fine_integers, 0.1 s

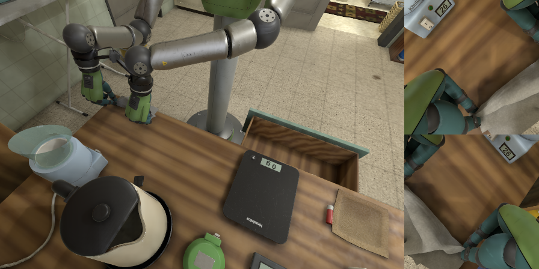R 567 -280 885, -40 2 -92, 92 7 -40, 0, tips 15 39 126, 17 53 126, 6 45 63, -10 43 56, -22 42 51. L 586 -133 881, -40 7 -92, -87 28 40, 0, tips 12 -39 125, 17 -52 126, 7 -45 62, -10 -43 56, -22 -42 51. Camera 911 172 1388, -53 -16 -83, -33 94 2
56720,-28002,88481,-19169,-20507,3803,0,1450,3927,12617,1665,5266,12587,641,4510,6268,-1036,4262,5595,-2198,4164,5067,58602,-13334,88148,16795,-22715,-4277,0,1205,-3912,12504,1666,-5217,12585,655,-4522,6225,-993,-4271,5596,-2156,-4165,5094

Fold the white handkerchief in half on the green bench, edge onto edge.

55914,-27905,88389,-18844,-20157,4261,47,1629,5795,12005,1915,3688,12042,644,4434,6331,-1011,4226,5622,-2160,4162,5060,57989,-13276,88087,16600,-22400,-4878,0,1598,-5386,12012,1909,-3674,12055,651,-4446,6291,-1005,-4295,5563,-2115,-4165,5095
